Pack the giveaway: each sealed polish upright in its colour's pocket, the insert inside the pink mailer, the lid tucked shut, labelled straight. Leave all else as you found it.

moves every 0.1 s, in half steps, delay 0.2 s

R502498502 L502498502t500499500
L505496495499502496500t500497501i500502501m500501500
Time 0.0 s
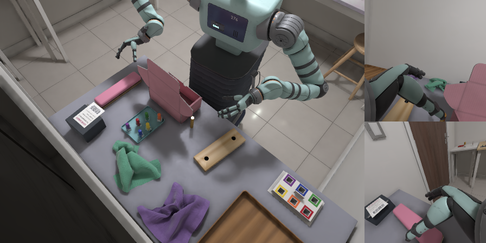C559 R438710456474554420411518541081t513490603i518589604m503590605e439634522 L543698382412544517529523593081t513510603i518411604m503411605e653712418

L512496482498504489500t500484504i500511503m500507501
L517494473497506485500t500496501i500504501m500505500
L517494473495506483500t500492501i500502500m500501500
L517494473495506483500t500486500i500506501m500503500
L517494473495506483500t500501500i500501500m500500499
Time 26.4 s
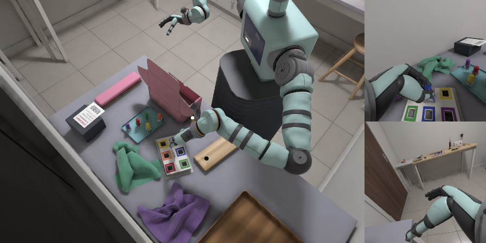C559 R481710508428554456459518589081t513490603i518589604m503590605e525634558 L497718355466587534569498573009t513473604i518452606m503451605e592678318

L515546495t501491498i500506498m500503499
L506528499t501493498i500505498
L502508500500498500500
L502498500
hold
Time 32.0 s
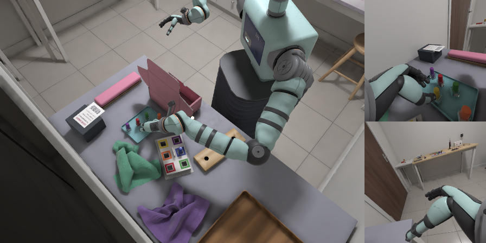C559 R481710509428554456459518590081t513490603i518589604m503590605e525634558 L468728378482583553594500533026t512480605i518442606m503441606e567691331

L498528512
L501526504
L502514500
hold
L502498498
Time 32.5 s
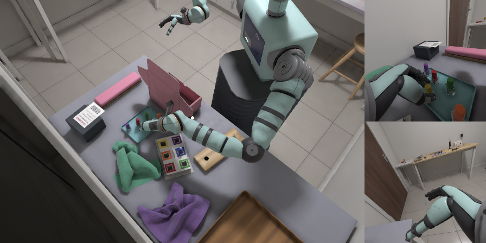C559 R481710509428554456459518589081t513490603i518589604m503590605e525634558 L467736382482583553594500533026t512480605i518442606m503441606e565696335

Lt500496500i500504500m500504500
Lt500494500i500506500m500506500
Lt500494500i500506500m500506500
Lt500495500i500507500m500506500
Lt500495500i500507500m500506500
Lt500495500i500507500m500506500
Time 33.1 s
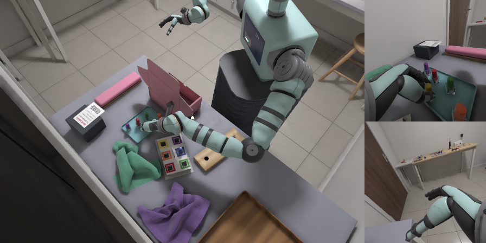C559 R481710509428554456459518589081t513490603i518589604m503590605e525634558 L467736381482583553594500533016t512475605i518447606m503446606e565697335

Lt500498499i500504499m501502499
Lt501493497i499505497m501502498
Lt501488496i499507497m500503498
Lt501486496i499507497m500503498
L502494500
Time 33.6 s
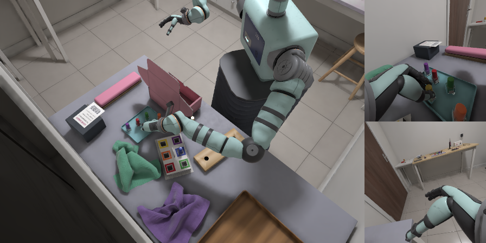C559 R481710509428554456459518589081t513490603i518589604m503590605e525634558 L467736381482583553594500533010t512474605i518452606m504451605e565697335

L502482500t501488496i499508497
L502468500
L504460501t501490497i499507498
L504460501t501492498i500506498m500503499
L502474500
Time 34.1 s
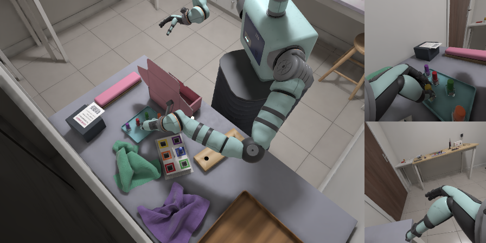C559 R480710509428554456459518589081t513490603i518589604m503590605e525634558 L467732382481583553594500533009t512472604i518451606m503450605e565694334

hold
L502496500
hold
L502492500
L502472500
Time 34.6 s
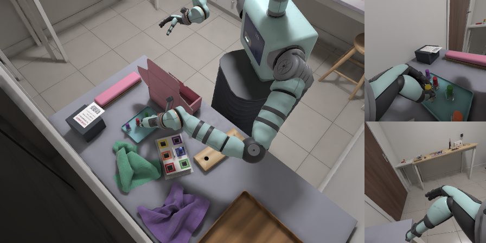C559 R481710509428554456459518589081t513490603i518589604m503590605e525634558 L467728382482583553594500533009t512473605i518451606m503450605e564693333

L505450497500502500500
L516444483498512500500
L526452468498522500500
L534472458496530497500t502490497i499506498
L538490450496534497500t502489497i499507498
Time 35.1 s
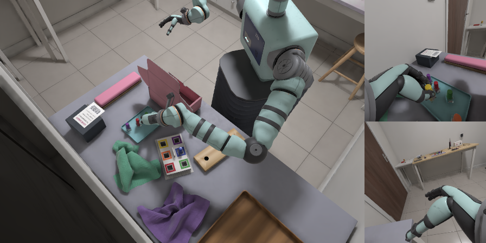C559 R480710509428554456459518589081t513490603i518589604m503590605e525634558 L468720380484584553596500529009t512473605i518451606m503450605e565688330

L540502449496536497500t502488496i499508497m501504499
L540508451496534497500
L537522456496532499500
L531538465496528499500
L519546477498516500500t501490497i499507497m500503498
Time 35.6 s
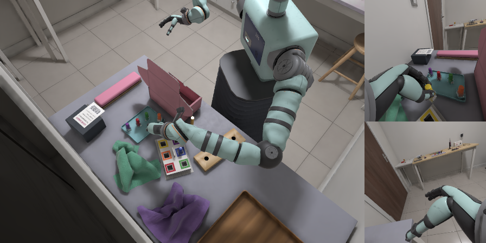C559 R481710508428554456459518589081t513490603i518589604m503590605e525634558 L479718367501585552600499499009t513472604i518451606m504450606e572681324

L510546490498506500500t501489496i499508497m500504498
L504526499
Lt501490497i500507498m500503499
Lt501492498i500506498m500502499
hold
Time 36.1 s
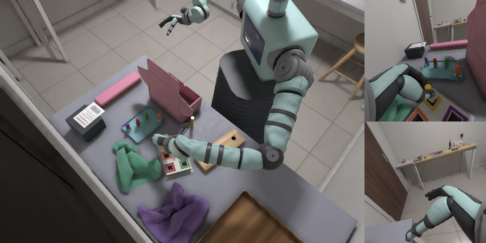C559 R480710508428554456459518589081t513490603i518589604m503590605e525634558 L483728362509586550599498486009t513472604i518451605m504451605e575686325

L502498500
L502506500498498500500
L502514500498496498500
L502518500
L502518500
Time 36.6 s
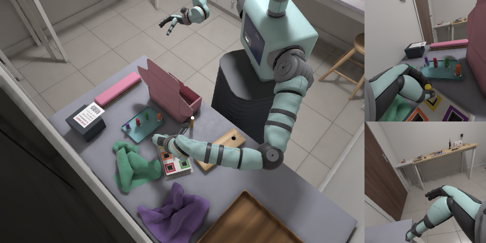C559 R481710508428554456459518589081t513490603i518589604m503590605e525634558 L483729362508587549599498487009t513473604i518451605m503450605e575686325

L502520500
L502522500t500493499i499504499
L502514500t500498500i500501500m500501500
Lt500501500i500499500m500499500
Li500499500m500498500
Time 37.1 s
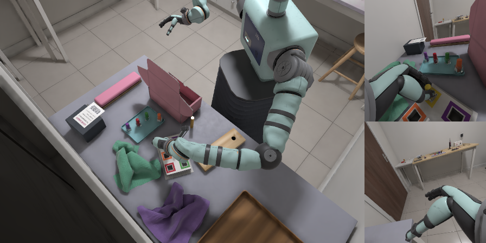C559 R481710508428554456459518589081t513490603i518589604m503590605e525634558 L483736361509587549599497488010t513473605i518451606m503450605e575689326

Lt500502500i500498500m500498500
Lt500502500i500498500m500497500
Lt500504500i500496500m500496500
hold
Lt500501500i500496500
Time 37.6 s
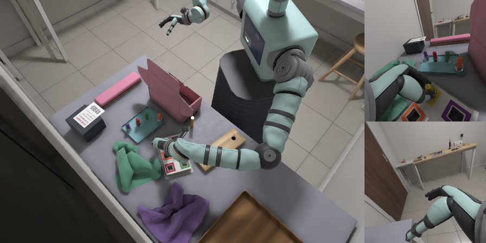C559 R480710508428554456459518589081t513490603i518589604m503590605e525634558 L483736361509587549599497488015t513476605i518448606m503447605e575690327

Lm500499500
hold
hold
L502476500m500499500
L502452502t500501500i500499500m500498500
L495438503500498500500t500502500i500498500m500497500
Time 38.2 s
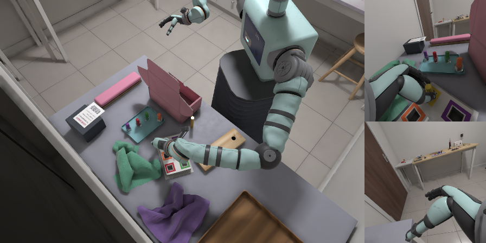C559 R480710508428554456459518589081t513490603i518589604m503590605e525634558 L483734361509587549599497488021t513478605i518444606m503444605e575689326

L484434507500494500500
L452452519504482503500
L421476530506472503500
L408488535507468503500
L405492537507468503500
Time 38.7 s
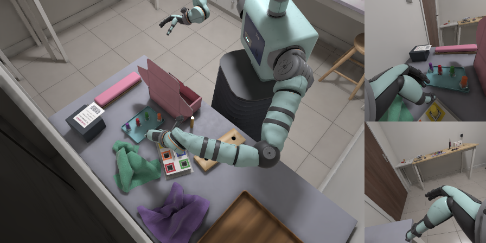C559 R481710509428554456459518590081t513490603i518589604m503590605e525634558 L473722365502586552600498500025t513479605i518442606m503442605e567684327

L410504536505472505500
L419516531503478505500
L436526525502486502500
L456528518
L478518510
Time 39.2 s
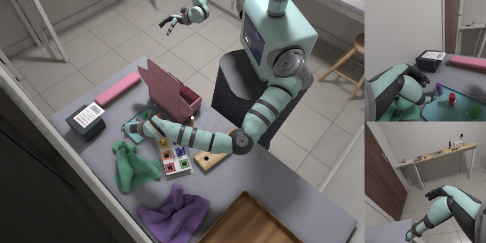C559 R480710509428554456459518590081t513490603i518589604m503590605e525634558 L449725374488583555598499522025t513480605i518442606m503441605e550687340

L495506503500498502500
hold
hold
hold
hold
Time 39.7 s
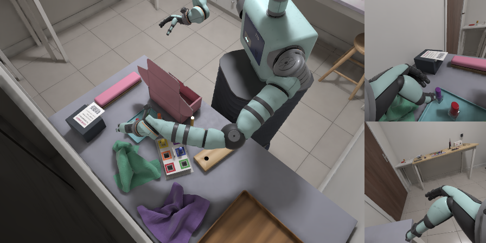C559 R481710509428554456459518589081t513490603i518589604m503590605e525634558 L446727375487583555597500523025t513480605i518442606m503441605e547688343

L499504516
L496512530
L496518530
L498524520
L500528510
L502526502
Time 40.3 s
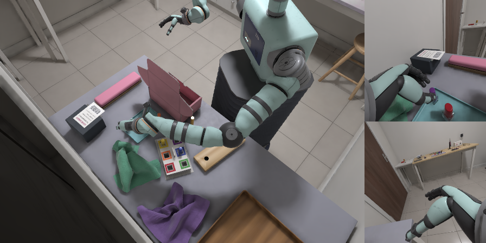C559 R480710509428554456459518589081t513490603i518589604m503590605e525634558 L445731380487583555597500523025t513480605i518442606m503441605e546690347

L502514500
hold
hold
Lt500495500i500505500m500503500
Lt500493500i500507500m500505500
Li500507500m500505500
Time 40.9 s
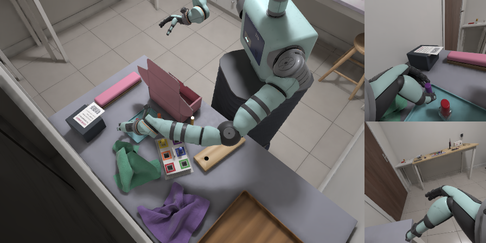C559 R481710509428554456459518589081t513490603i518589604m503590605e525634558 L444736381487583555597500523025t513479605i518442606m503442605e545692349

Lt500494500i500507500m500505500
Lt500494500i500507500m500505500
Lt500499500i499503499m500505500
hold
Lt501492498i499507498m500501499
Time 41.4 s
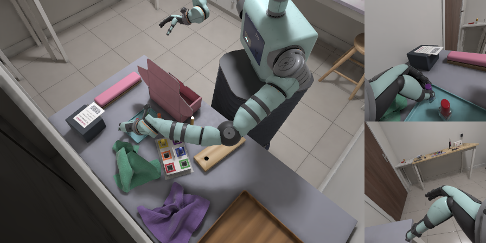C559 R480710509428554456459518589081t513490603i518589604m503590605e525634558 L444736381487583554597500523011t513473605i518450607m503448606e545692349

Lt501487496i500509498m500501499
Lt501484495i500511497m500502498
L504494501m500503498
L504482501t501487496
L502468500t502487496i498510496m501504498
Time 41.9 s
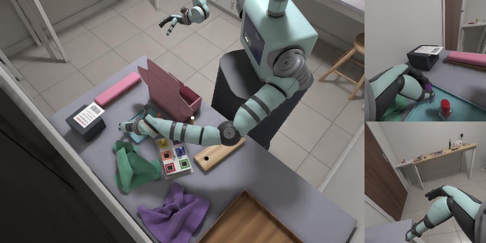C559 R480710509428554456459518589081t513490603i518589604m503590605e525634558 L444736381487583554597500523009t512472605i519451607m503449605e545692349

L502460500
L504460501
L504472501
hold
hold
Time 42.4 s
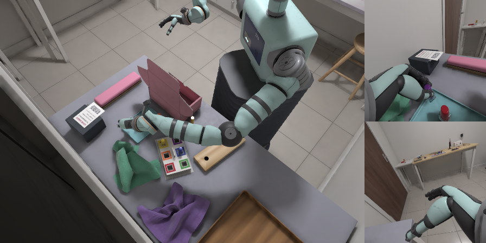C559 R480710509428554456459518589081t513490603i518589604m503590605e525634558 L445729381487583554597500523008t512472605i518453606m504449605e545689346

hold
L502474498
L506450499
L523442494498502500500
L545446488498504498500t504486496i499509497m500504499
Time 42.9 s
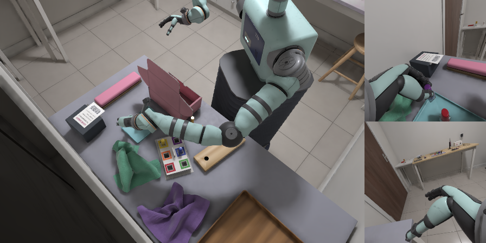C559 R480710509428554456459518589081t513490603i518589604m503590605e525634558 L445723381487583554597500523008t512472605i518453606m504449605e546686344

L571466481498506498500e547480446
L590490474498508498500
L599500472499510496500
L599500472499510496500
L599500474499510496500
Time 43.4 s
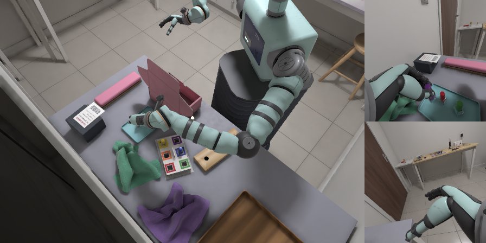C559 R481710509428554456459518589081t513490603i518589604m503590605e525634558 L464716376492584553598499517008t513471605i518452606m503449605e560682330

L599502474497510495500
L599504474497510495500
L596508476499510496500t501487495
L577522480499510496500
L556538484
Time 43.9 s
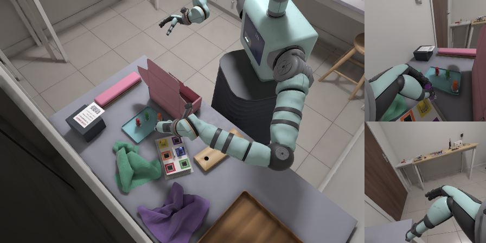C559 R481710509428554456459518589081t513490603i518589604m503590605e525634558 L490718369498586551600497509008t513471605i518452606m503449605e583675319

L532544492500504498500
L515542497
L504526499
L502506500
L504496503498500500500
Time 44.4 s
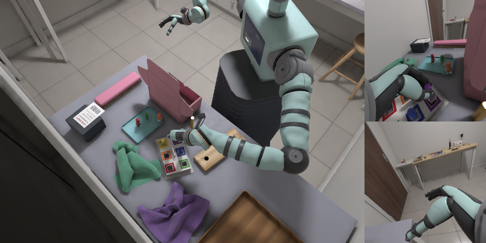C559 R481710508428554456459518589081t513490603i518589604m503590605e525634558 L498728366501586551600495506008t513471605i518452606m503449605e589677318

hold
L502496500
L500498500
L500502500499504506500
L502506498498508510500
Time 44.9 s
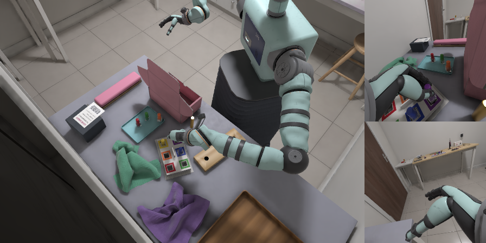C559 R481710509428554456459518589081t513490603i518589604m503590605e525634558 L499728366502586550600495506008t513471605i518452606m503449605e589677318

L504508499498508510500
L502510500498506510500
L502514500499504506500
L502516502
L502520502
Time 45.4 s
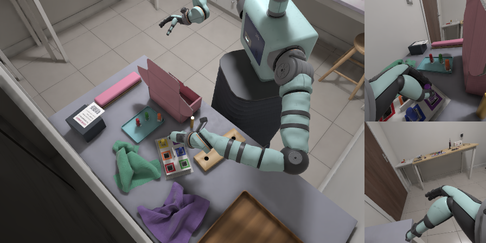C559 R481710508428554456459518589081t513490603i518589604m503590605e525634558 L498731366498587549600503500008t513471605i518452606m503449605e590680319

L502520500t500491497i499508497m500503499
L502512500t500497499i500503499m500501499
Lt500501500i500499500m500499500
Li500498500m500498500
Lt500501500i500498500m500498500
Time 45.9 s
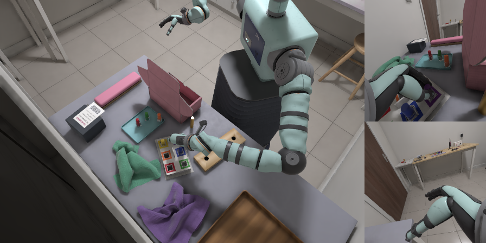C559 R481710508428554456459518589081t513490603i518589604m503590605e525634558 L498736366498587549600503500009t513472605i518451606m503449605e590683320

L502498500t500502500i500498500m500497500
Lt500506500i500493499m500495500
Lt500505500i499494499m500496500
Lt500502500i499496499m500499500
hold
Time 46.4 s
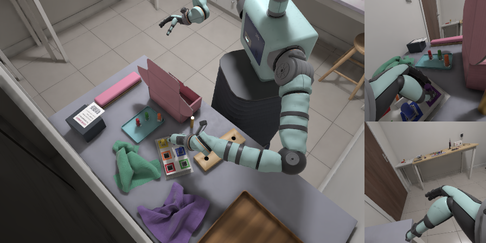C559 R481710508428554456459518589081t513490603i518589604m503590605e525634558 L499736366498587549600503500019t513476605i518446606m503444605e590683320

hold
Li500501500
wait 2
L502474500t500501500i500499500
L500448502t500502500i500497500m500498500
L491434506502498500500t500503500m500497500
L473434511502496498500
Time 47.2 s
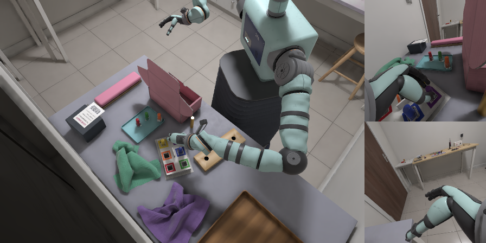C559 R481710508428554456459518590081t513490603i518589604m503590605e525634558 L498733366498587549600503500021t513478605i518444605m503444605e591682320

L441456521504488499500
L412480532506482499500
L399490538506480499500
L397494537506480499500
L402504536506482501500
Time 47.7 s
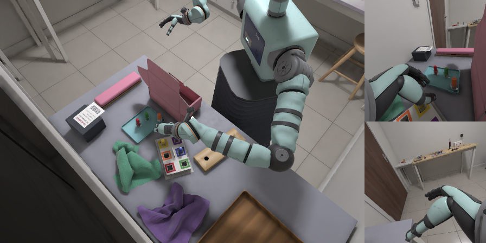C559 R481710508428554456459518590081t513490603i518589604m503590605e525634558 L483722371494585552600501510026t512480605i518442605m503441605e580680321

L410516536504484501500
L430526527502490500500
L452530519
L476518510
hold
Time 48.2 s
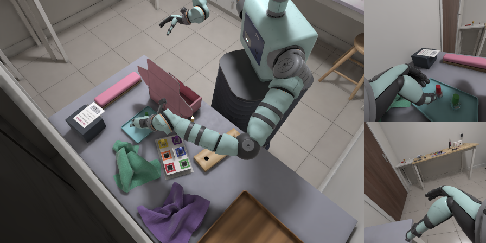C559 R480710509428554456459518589081t513490603i518589604m503590605e525634558 L458726380488583555598499522026t512480605i518441605m503441605e556689336

L502498498
hold
hold
hold
L497506516
L494512529
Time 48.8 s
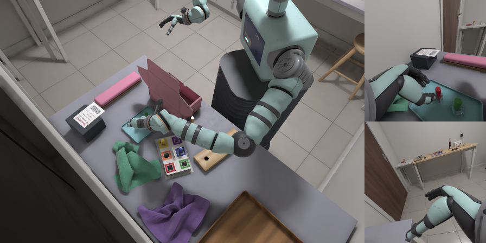C559 R481710509428554456459518589081t513490603i518589604m503590605e525634558 L457727381488583554597500522026t512480605i518441605m503441605e555689337

L494518529
L496524522
L500528512
L504526503
L504514501
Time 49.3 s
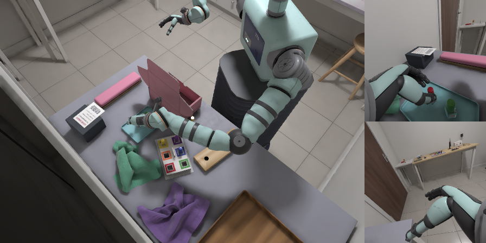C559 R480710509428554456459518589081t513490603i518589604m503590605e525634558 L455732386488583554597500522026t512480605i518441605m503441605e553692341

hold
L502498500
Lt500495500i500503500m500503500
Lt500493500i500505500m500505500
Li500505500m500505500
L502496498t500494500i500505500m500505500
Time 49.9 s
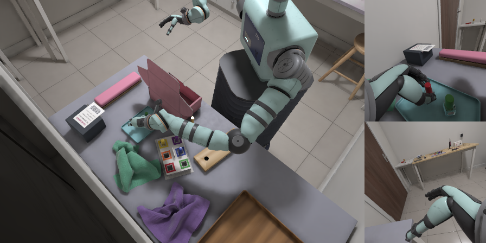C559 R481710509428554456459518589081t513490603i518589604m503590605e525634558 L455736387488583554597500522025t513479605i518442605m503442605e553694342

Lt500495500i500505500m500505500
Lt500494500i500505500m500505500
Lt500498500i500501500m500501500
Lt500494498i500503499m500501499
Lt501490496i500506497m500502498
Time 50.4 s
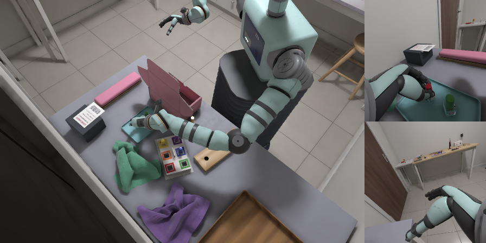C559 R481710509428554456459518589081t513490603i518589604m503590605e525634558 L455736387488583554597500522011t513472605i518448606m503449606e553694342

Lt501487495i500508497m500504498
L502494500t501489496
L502482500
L502468500
L502460500
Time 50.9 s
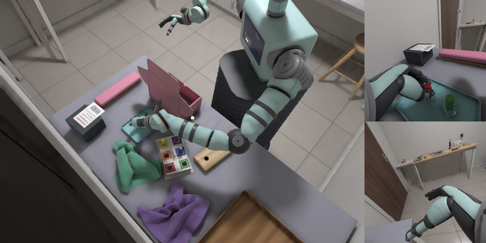C559 R480710509428554456459518589081t513490603i518589604m503590605e525634558 L455736387488583554597500522009t513470604i518449605m503449605e553694342

L504460501
L502474500
L502488500
hold
hold
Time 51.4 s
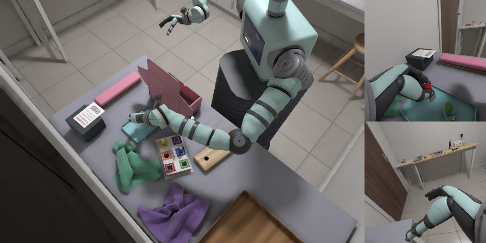C559 R481710509428554456459518589081t513490603i518589604m503590605e525634558 L455728387487583554597500523009t513470604i519449605m503449605e553691340

hold
hold
L502470498
L505444495
L519440477500502500500
L535450454498506500500
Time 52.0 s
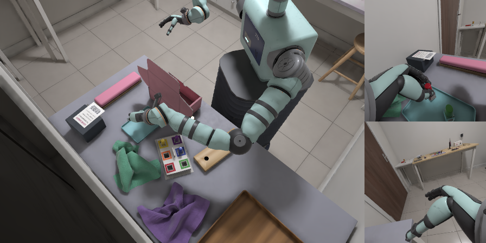C559 R480710509428554456459518589081t513490603i518589604m503590605e525634558 L455724386487583554597500523009t513470604i519449605m503449605e552690339

L552472430498508500500
L561490414498510500500
L564500408498510500500
L566502409498510500500
L566502409498510500500
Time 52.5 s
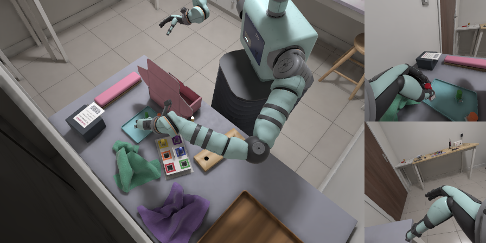C559 R481710509428554456459518589081t513490603i518589604m503590605e525634558 L469716367491584553599500516009t513470604i519449605m503449605e567682326

L564500410496512499500
L564500410496512499500
L563504412498510500500
L555520427498508500500
L541538445498506500500
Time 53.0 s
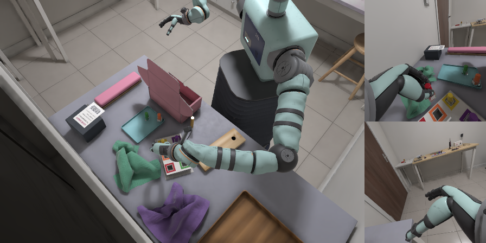C559 R481710508428554456459518589081t513490603i518589604m503590605e525634558 L485717345496585552600501507009t513470604i519449605m503449605e582678320

L522546468
L510546488
L504528499
hold
Lt502489497i498508498m501505499
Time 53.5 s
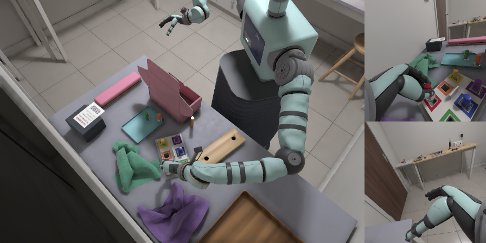C559 R480710508428554456459518589081t513490603i518589604m503590605e525634558 L493728334498586551600501503009t513470604i519449605m503449605e589683320

L502496500
L502498500
L500504500498500500500
L500512500498498502500
L502516500
